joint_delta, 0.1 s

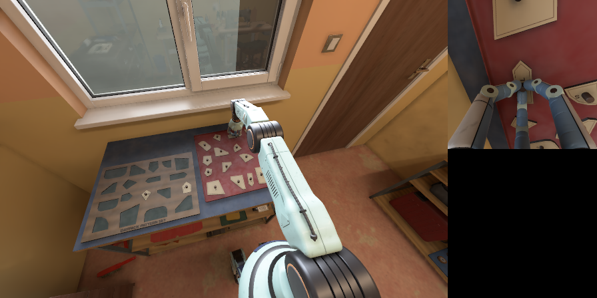R joints 2 73 34 -1 57 -149, 720 -35 25, 15 -2 -99, -83 54 -13, 7, tips 0 -11 147, 10 5 147, -11 6 147. Torso joints 289. Base. Head -13 52. Camera 45 193 754, 61 -14 -78, -22 -98 0

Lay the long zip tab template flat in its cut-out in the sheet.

R499493505500502501493t500514492i484491490m517491489 B500500500 E500499
